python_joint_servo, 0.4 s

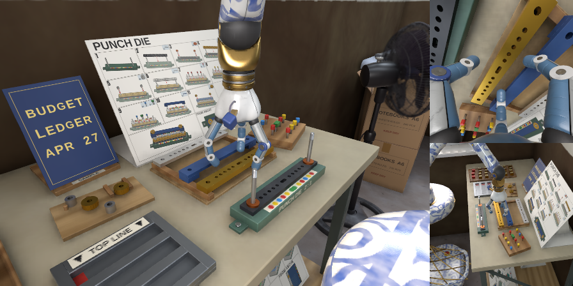R joints -21 41 -39 110 37 43 -44, 492 -77 844, -1 0 -100, 100 6 -1, 77, tips 0 -47 146, 41 23 146, -40 23 147. Torso joints 518. Base. Camera 158 301 1126, 65 -61 -44, -69 -72 -2
arm.servo_j([-0.358, 0.719, -0.685, 1.914, 0.650, 0.749, -0.759])
arm.gripper.move(0.077)
arm.move_thumb(0.000, -0.047, 0.146)
arm.move_index(0.041, 0.023, 0.146)
arm.move_middle(-0.040, 0.023, 0.147)
torso.move(0.518)
base.move(0.000, 0.000, 0.000)

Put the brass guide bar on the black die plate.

arm.servo_j([-0.353, 0.718, -0.678, 1.925, 0.655, 0.735, -0.767])
arm.gripper.move(0.078)
arm.move_thumb(0.000, -0.046, 0.147)
arm.move_index(0.040, 0.023, 0.147)
arm.move_middle(-0.041, 0.024, 0.146)
